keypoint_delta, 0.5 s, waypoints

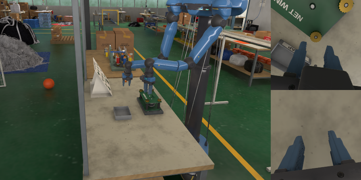R -66 759 2037, -9 94 32, 97 2 23, 46. L 112 643 1579, -1 100 0, 66 1 -75, 36. Base. Camera 1621, 1 37 93, 100 -3 0

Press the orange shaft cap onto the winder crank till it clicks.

R493523674496482542496478541 L500500500 B500500500
